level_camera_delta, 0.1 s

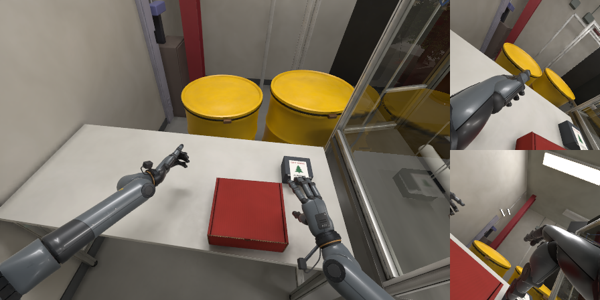R 229 576 341, -18 54 82, -13 -84 52, 96, tips 17 -13 122, 29 105 124, 6 107 124, -18 106 121. L -133 590 493, 94 30 19, 25 -18 -95, 0, tips 67 -95 79, 27 -81 104, 6 -85 111, -16 -78 105. Base. Head 7 46. Camera 769, 0 72 70, 100 0 0

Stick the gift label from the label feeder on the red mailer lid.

R531514508500503500499t500504501i500498501m500495500r500495500 L500500500500500500500t499500500i500500501m500500500r500501500 B500500500
